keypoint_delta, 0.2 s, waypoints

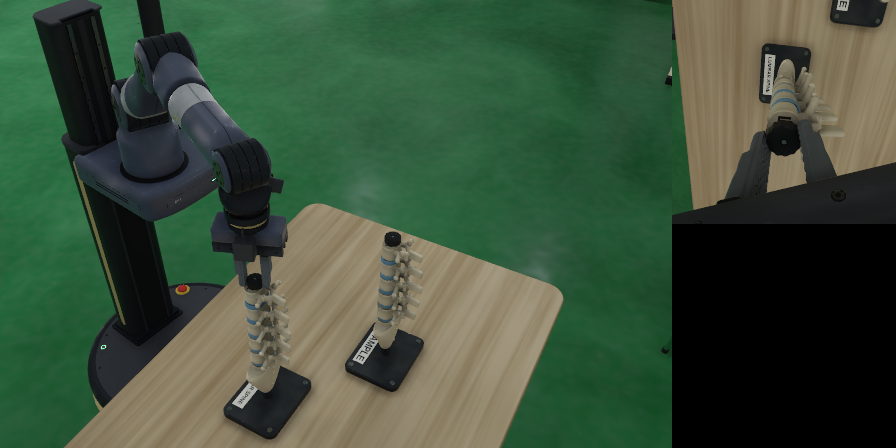R -137 758 786, 0 100 0, 99 0 -12, 28. Base. Camera 1089, 0 63 77, 100 0 0

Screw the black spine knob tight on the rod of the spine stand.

R500500500513500518486500482
